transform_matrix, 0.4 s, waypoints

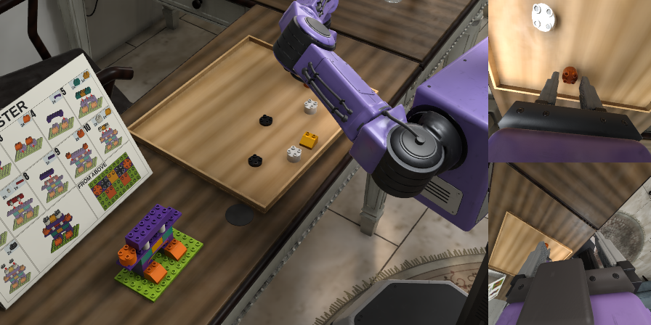R 594 -303 301, 0 0 -100, -52 -85 0, 94. L 542 -64 47, 0 0 -100, 98 19 1, 41. Camera -311 977 1069, 51 -49 -71, -69 -73 0
right matrix: 0.853 -0.523 -0.002 0.594 -0.523 -0.853 -0.001 -0.303 -0.001 0.002 -1.000 0.301; gripper: 0.094
left matrix: -0.192 0.981 0.005 0.542 0.981 0.192 0.002 -0.064 0.002 0.005 -1.000 0.047; gripper: 0.041

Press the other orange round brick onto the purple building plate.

right matrix: 0.852 -0.523 -0.003 0.594 -0.523 -0.852 -0.001 -0.303 -0.002 0.003 -1.000 0.301
left matrix: -0.192 0.981 0.005 0.543 0.981 0.192 0.003 -0.063 0.002 0.005 -1.000 0.025
